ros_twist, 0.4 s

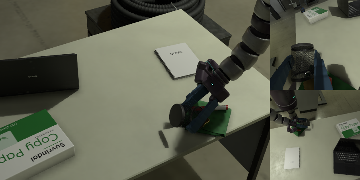R 474 -202 58, 62 50 -60, 55 -82 -11, 85. Camera 373 873 1127, 18 -72 -67, -97 -26 2

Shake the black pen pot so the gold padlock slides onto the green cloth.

twist: {linear: {x: 0.000, y: -0.025, z: 0.017}, angular: {x: 0.00, y: 0.00, z: -0.03}}
gripper: {position: 0.076}
